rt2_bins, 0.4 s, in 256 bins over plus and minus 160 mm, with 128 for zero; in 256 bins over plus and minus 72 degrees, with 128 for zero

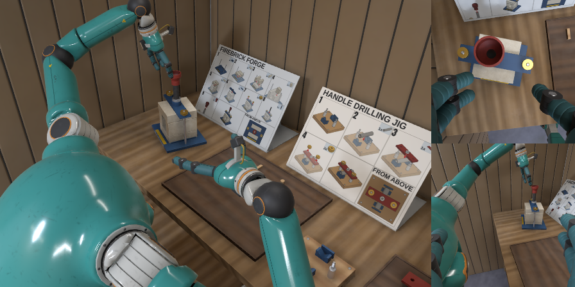R 301 -92 362, 1 99 -14, 100 -2 -1, 126, tips 0 -75 146, 12 74 147, -12 74 147. L 463 473 304, 30 1 -95, -1 -100 -2, 67, tips 0 43 146, 12 -42 147, -12 -41 147. Base. Camera -75 -728 895, 43 70 -57, 85 -53 0

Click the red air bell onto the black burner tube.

0 128 128 128 128 128 128 0 128 128 128 128 128 128 128 128 128 88 103 128 127 115 151 114 128 128 128 128 128 128 128 128 128 128 128 128
